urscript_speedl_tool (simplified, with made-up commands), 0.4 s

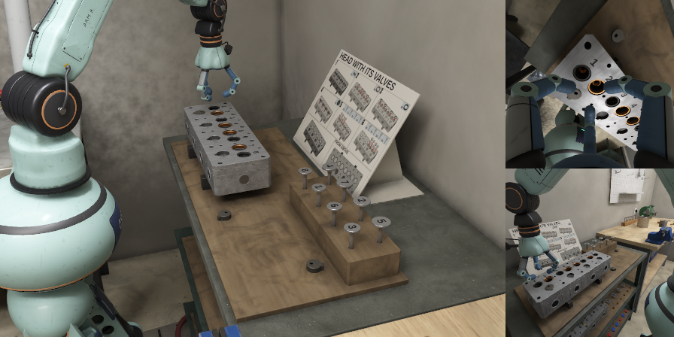R -127 517 1464, -1 100 0, 54 0 -84, 45, tips 0 -30 133, 26 15 133, -26 15 133. Base. Camera 681, -2 45 89, 100 4 0

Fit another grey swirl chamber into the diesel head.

speedl(in_tool([0.194, 0.050, 0.051, 0.00, 0.00, -0.31]), a=5)
rq_move(174)
set_thumb([0.000, 0.000, 0.000])
set_index([0.000, 0.000, 0.000])
set_middle([0.000, 0.000, 0.000])
set_base([0.000, 0.000, 0.000])
